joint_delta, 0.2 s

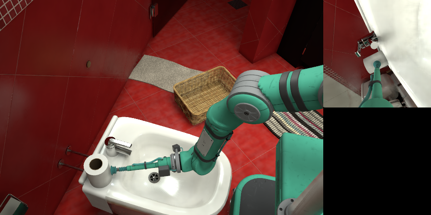R joints -77 54 62 56 121 92 -96, 53 693 448, -32 94 -10, -25 -19 -95, 0. Torso joints 308. Camera -361 408 1385, 60 16 -78, 24 -97 0

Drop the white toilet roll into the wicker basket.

R494504491497511489508500
